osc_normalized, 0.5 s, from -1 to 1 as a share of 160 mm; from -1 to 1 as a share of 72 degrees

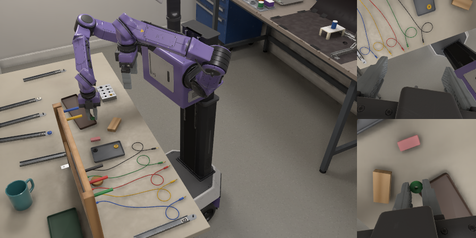R 468 -91 94, 1 0 -100, 87 -50 1, 21. L 393 177 416, 0 0 -100, -70 -71 0, 94. Base. Camera 962 1199 1169, -47 -61 -64, -79 62 0

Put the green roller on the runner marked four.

[-0.147, -0.819, 0.035, 0.004, 0.001, -0.206, 0.73, 0.000, 0.000, 0.000, 0.000, 0.000, 0.000, -1.00, 0.000, 0.000, 0.000]
